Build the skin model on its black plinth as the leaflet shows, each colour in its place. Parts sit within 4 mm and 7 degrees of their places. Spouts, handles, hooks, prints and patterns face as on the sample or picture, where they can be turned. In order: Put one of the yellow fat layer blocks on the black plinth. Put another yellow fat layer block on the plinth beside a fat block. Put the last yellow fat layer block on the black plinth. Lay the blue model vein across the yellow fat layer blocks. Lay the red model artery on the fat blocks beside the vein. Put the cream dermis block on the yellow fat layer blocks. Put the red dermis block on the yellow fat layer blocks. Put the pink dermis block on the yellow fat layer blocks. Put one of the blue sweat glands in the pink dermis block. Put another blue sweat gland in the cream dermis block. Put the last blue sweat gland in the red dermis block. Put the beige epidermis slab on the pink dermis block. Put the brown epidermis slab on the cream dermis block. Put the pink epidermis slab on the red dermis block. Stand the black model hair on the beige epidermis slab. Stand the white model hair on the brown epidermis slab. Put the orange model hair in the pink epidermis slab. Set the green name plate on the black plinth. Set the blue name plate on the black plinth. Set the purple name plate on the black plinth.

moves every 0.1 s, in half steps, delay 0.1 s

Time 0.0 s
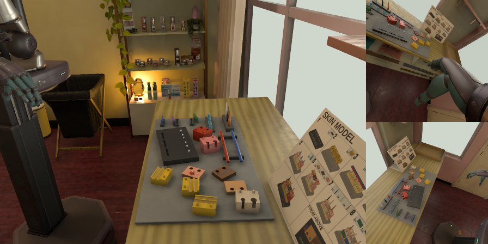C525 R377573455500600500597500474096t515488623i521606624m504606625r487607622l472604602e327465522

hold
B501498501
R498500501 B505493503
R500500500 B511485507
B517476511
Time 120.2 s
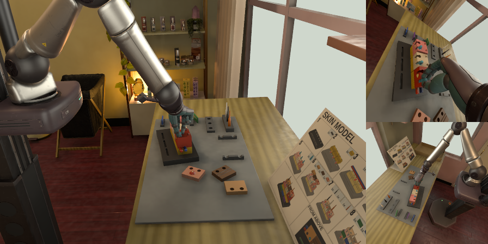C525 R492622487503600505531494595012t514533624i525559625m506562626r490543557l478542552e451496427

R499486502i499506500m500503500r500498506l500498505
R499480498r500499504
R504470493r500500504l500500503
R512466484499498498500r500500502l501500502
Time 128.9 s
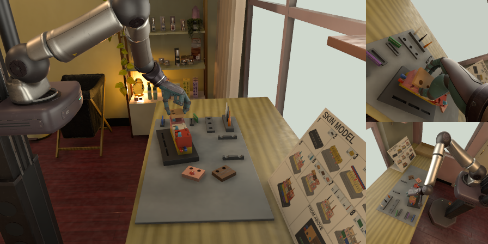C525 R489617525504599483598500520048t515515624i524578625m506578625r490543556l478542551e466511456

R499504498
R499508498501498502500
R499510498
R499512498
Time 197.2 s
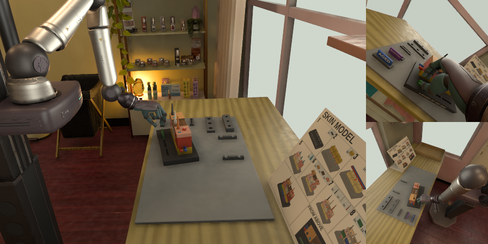C525 R468631529530595503594470519014t515532624i524561625m507561625r490541562l478540556e420504527

R480494636499522535500
R506496641499522535500r500500502
R530496629502520532500l501500501
R540500607504516530500
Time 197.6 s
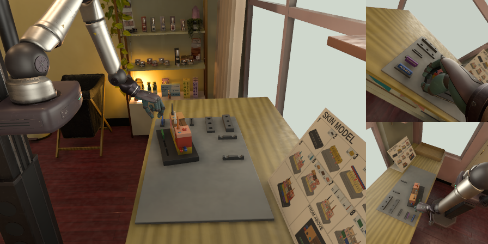C525 R465630552511599499599490506016t515532624i524562625m507562625r490541565l478540558e413499526

R538512573504512522500r500499501
R528522544502508514500l500499501
R514526521
R506522509
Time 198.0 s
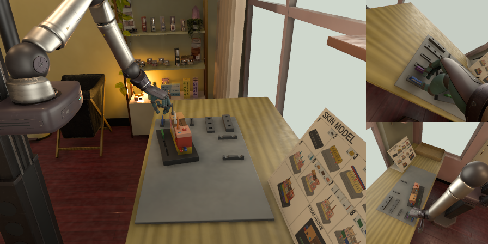C525 R470633562501600500600499501016t515532624i524562625m507562625r490540566l479539559e420502525

R501514502
hold
hold
hold
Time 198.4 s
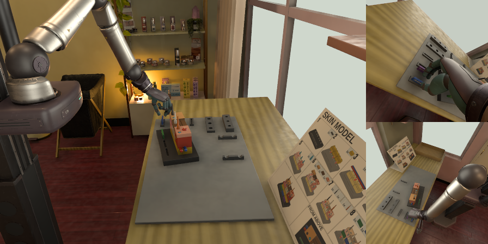C525 R471635562500600500600500500016t515532624i524562625m507562625r490540566l479539560e421504526

hold
R498504499
R498514499
R500526500501500502500
R500534500t500504500i500496500m500495500
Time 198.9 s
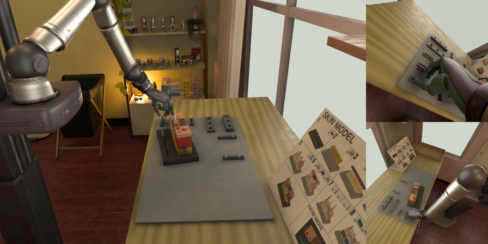C525 R470637562500600500600500500016t515532624i524562625m507562625r490540566l479539560e421506527

R499532498
R498524499t500504500i500496500m500495500
Rt500504500i500495500m500494500
Rt500504500m500495500
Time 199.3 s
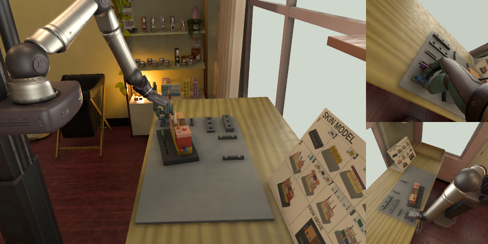C525 R471641562499600500600501500006t515536624i524557625m507556626r490540566l479539560e422509529

Rt500504500i500495500m500494500
Rt500499500i500495500m500500499
Rt500504498i499499499m499497498
Rt501509497i499498498m499496497r500501498l500500498
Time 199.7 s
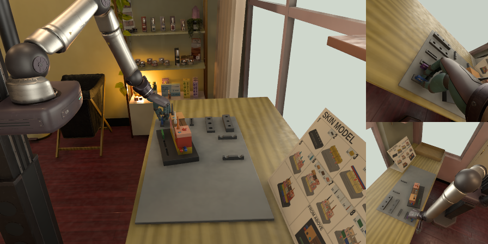C525 R471641563499600500600501500004t515535625i524553626m507554625r490540566l479539560e422509529

R498496499t501514496i499497498m499494498r500500497l501500497
R499488496
R497474497t501511496i499495498m500494497r500500497l501501497
R496462491501498498500m500493496r500500497
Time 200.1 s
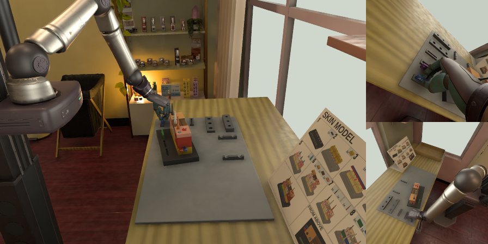C525 R471640562499600500600501500002t515538624i524555625m506554626r490540563l479539556e422508528

R490448478501498496500l500500498e476456486
R483440457500496492500m499494497r500500497l500500498
R476442432501494487500
R471452404500492484500r500501497l500501498
